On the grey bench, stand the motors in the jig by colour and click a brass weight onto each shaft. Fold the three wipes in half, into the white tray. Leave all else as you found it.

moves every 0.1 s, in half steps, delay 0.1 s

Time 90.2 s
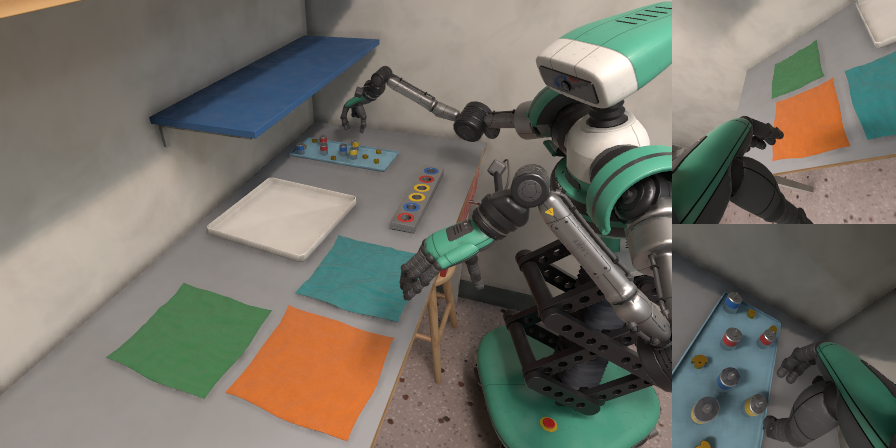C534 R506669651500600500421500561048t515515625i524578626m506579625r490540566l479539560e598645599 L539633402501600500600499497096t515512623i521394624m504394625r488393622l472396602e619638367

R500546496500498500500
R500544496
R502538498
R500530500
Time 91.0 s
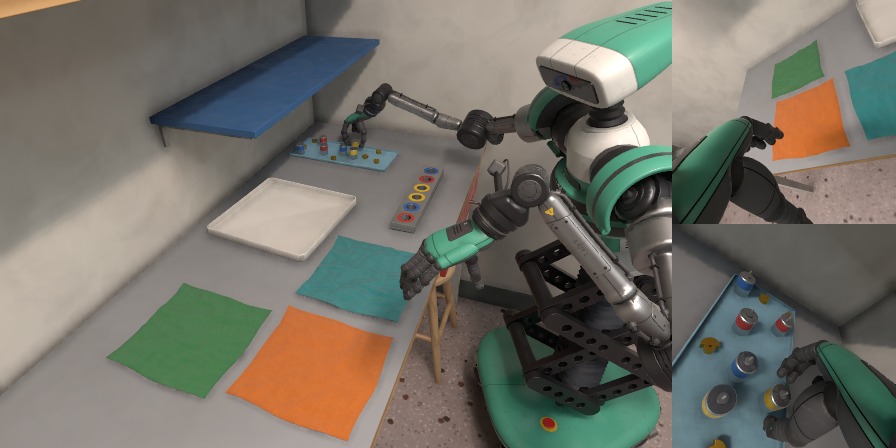C534 R506682650500600500420500560048t515515625i524578626m506579625r490540566l479539560e600650598 L539633402501600500600499497096t515512623i521394624m504394625r488393622l472396602e619638367

hold
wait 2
R498496498t500503500i500497500m500497500
R498494498t500505500i500498500m500498500r500500499
Rt500503500i500498500m500498500r499500500
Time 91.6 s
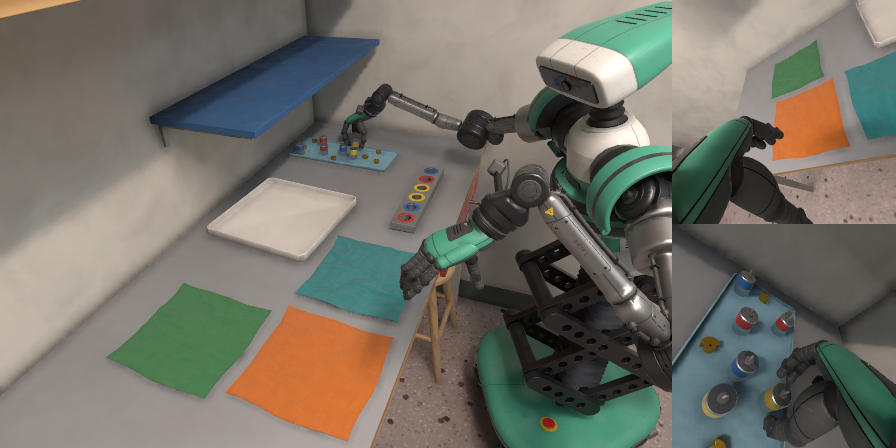C534 R506682650500600500420500560045t515517625i524576626m506577625r490540566l479539560e600650598 L539633402501600500600499497096t515512623i521394624m504394625r488393622l472396602e619638367

Rt500502500i500499500m500499500r499500500
R500498500t500509499i500494499m500495499r500500499l500500499
Rt500502500i500497500m500498500r501500500l501500500
Rt500504500i500498500m500498500l501500500
Rt500509498i500495499m500495499r500500498l500500498
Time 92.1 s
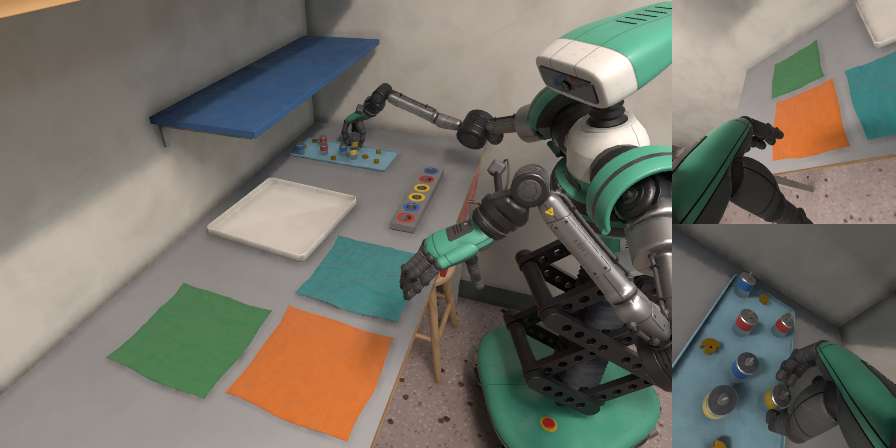C534 R506681650500600500420500560035t515523624i524573625m506574625r490540566l479539559e600650598 L539633402501600500600499497096t515512623i521394624m504394625r488393622l472396602e619638367

Rt500504500i500495500m500495500r499500500l499500500
Rt500503500m500496500l500500501
Rt500501501i500497501m500496501r500500501
Rt500502500i500496500m500496500
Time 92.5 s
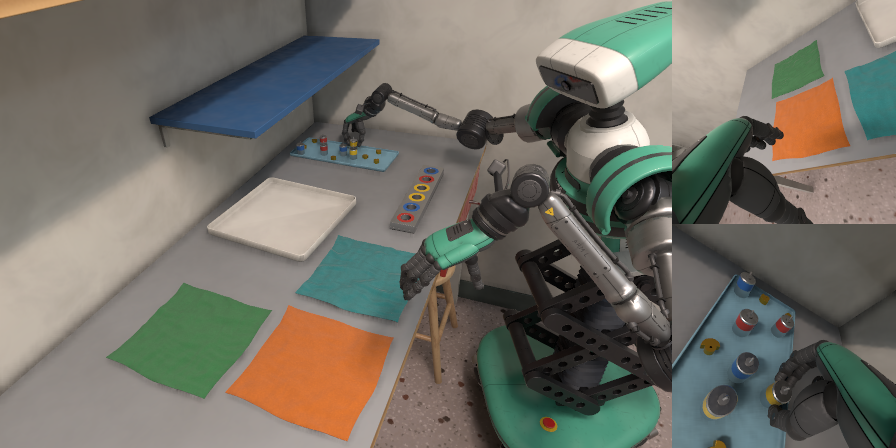C534 R506681650500600500420500560026t515527624i524568625m506569625r490540566l478539560e600650598 L539633402501600500600499497096t515512623i521394624m504394625r488393622l472396602e619638367

Rt500503500i500495500m500495500
Rt500499500i500499500m500495500
Rm500495500
Rm500495500
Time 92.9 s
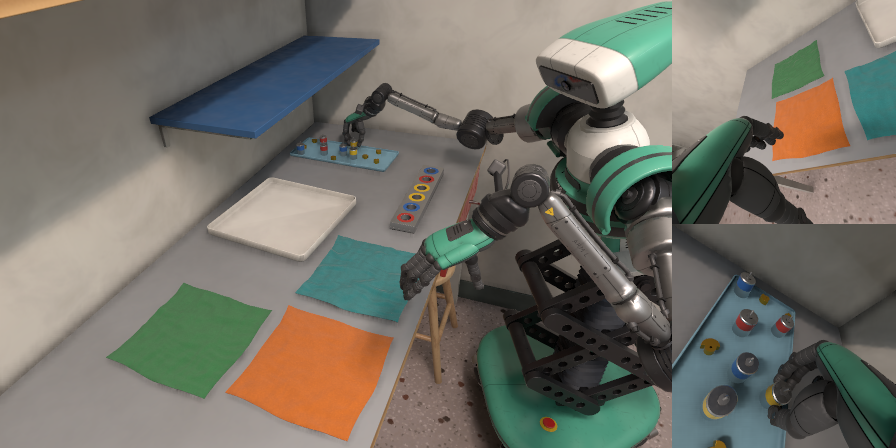C534 R506681650500600500420500560023t515527625i524566626m506563625r490540566l479539560e600650598 L539633402501600500600499497096t515512623i521394624m504394625r488393622l472396602e619638367

Rt500502500i500498500m500499500
Rt501509498i500495499m500498499r500500499l500500499
Rt501512497i499494498m500498498r500500497l500500497
Ri499494498m500497498l501500497
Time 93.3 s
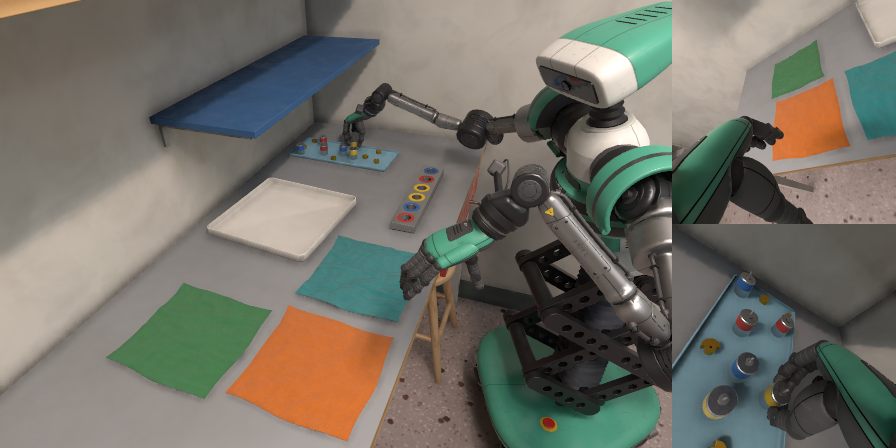C534 R506681650500600500420500560020t515528624i524565626m506561625r490540565l479539559e600650598 L539633402501600500600499497096t515512623i521394624m504394625r488393622l472396602e619638367

Rt501512497i499493498m500496498r500500497
Rt501513497i499491498r500500497l501501497
Rm500495498
Rt502514496i498490497r500500497
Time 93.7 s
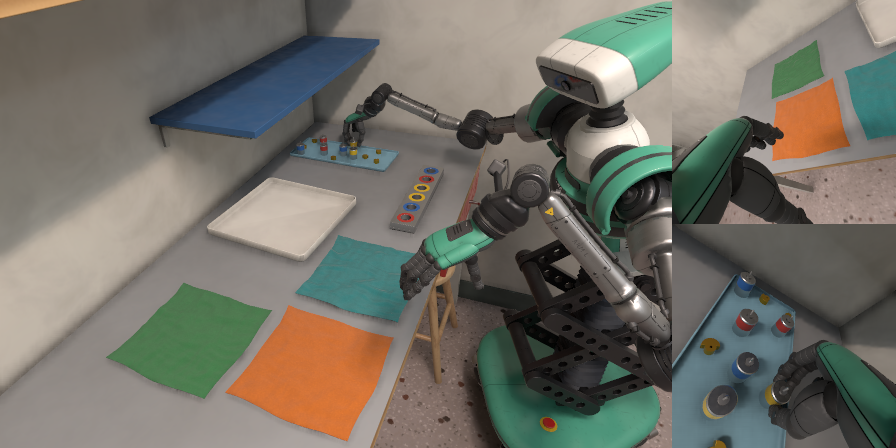C534 R506681650500600500420500560018t515529624i524565626m506561624r490540561l479540556e600650598 L539633402501600500600499497096t515512623i521394624m504394625r488393622l472396602e619638367

Rr500500497l500500498
Rt502515496m499495498l500500498
Rr500501497l500500498
Rt502516495l500501498
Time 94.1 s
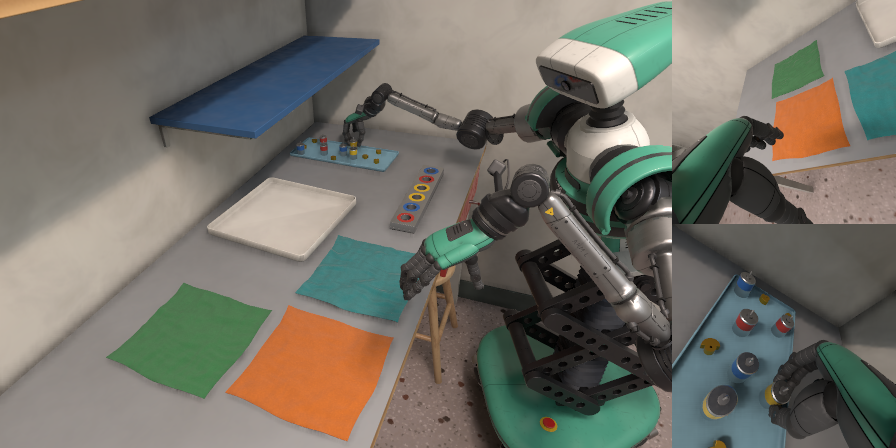C534 R506681650500600500420500560018t515529624i524565626m506560624r490540558l479540553e600650598 L539633402501600500600499497096t515512623i521394624m504394625r488393622l472396602e619638367

Ri498489497m500495498
Rr499501499
R500494500t502516495r499502499l500501499
R502486500t502517495
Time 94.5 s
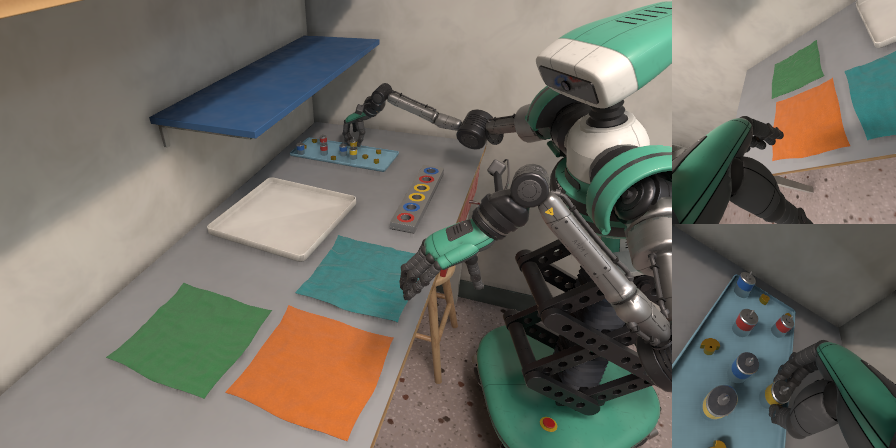C534 R506681650500600500420500560018t515530624i524566626m506560624r490541556l478541551e600650598 L539633402501600500600499497096t515512623i521394624m504394625r488393622l472396602e619638367

R502474498
R502462498i498487496m500494498
R503454492500496500500t502518494
R509450483500492500500
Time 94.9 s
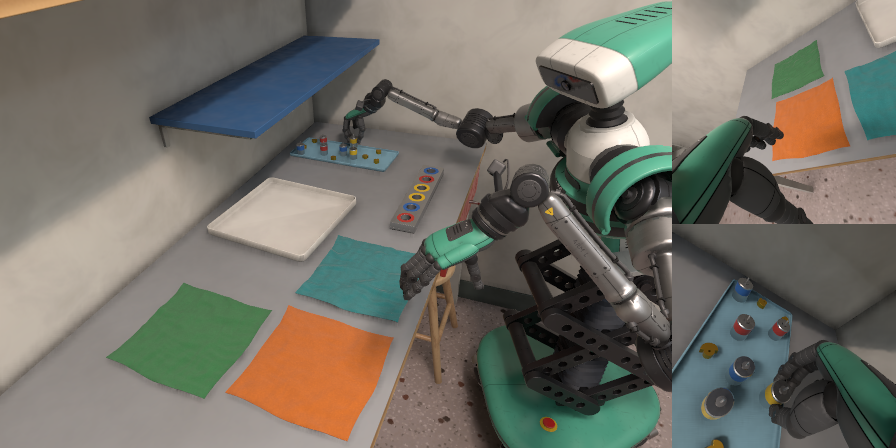C534 R506676649500600500420500560018t515530624i524566626m506560624r490543556l478542551e599648599 L539633402501600500600499497096t515512623i521394624m504394625r488393622l472396602e619638367

R516452469500488500500
R523462454500482500500
R530472442498474500500e541522515
R536482432498470498500
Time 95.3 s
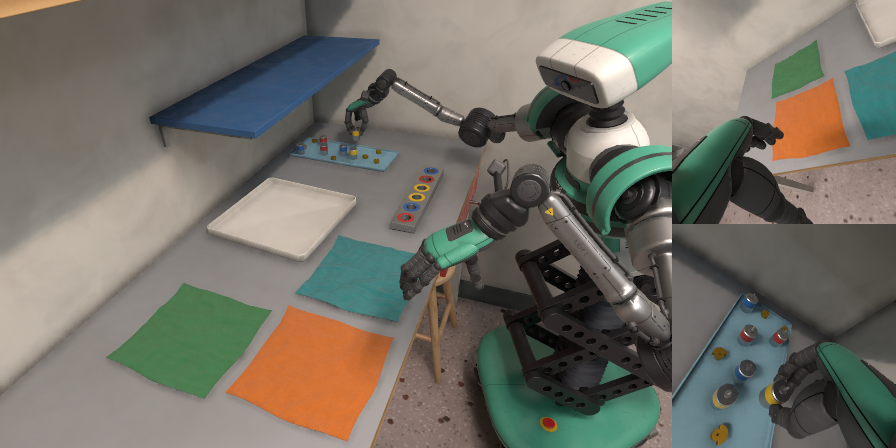C534 R510667643499600501415499552017t515530624i524566626m506560625r490543556l478542551e605651601 L539633402501600500600499497096t515512623i521394624m504394625r488393622l472396602e619638367

R539486425500468498500
R541488419500466498500
R541488419498464498500
R543490419498464498500
